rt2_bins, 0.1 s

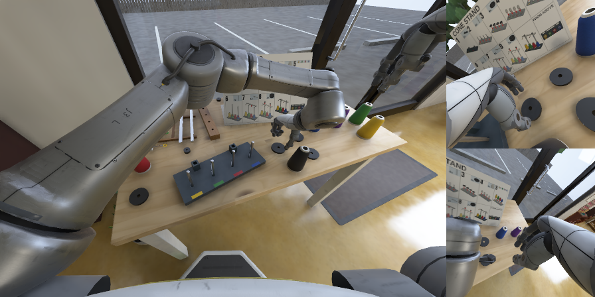R 470 -382 321, 0 0 -100, 86 -50 0, 16, tips 16 35 135, 26 67 136, 7 67 135, -11 43 72. L 556 -247 54, 0 1 -100, -95 -31 0, 63, tips 12 -11 134, 26 -90 135, 7 -90 135, -11 -43 71. Base. Camera 134 -5 477, 67 -1 -74, -2 -100 0

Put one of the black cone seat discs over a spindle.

0 128 128 128 128 128 128 216 128 128 128 128 128 128 128 128 128 128 128 128 128 128 128 128 128 128 100 128 128 128 128 128 128 128 128 128 128 128 128 128 128 128
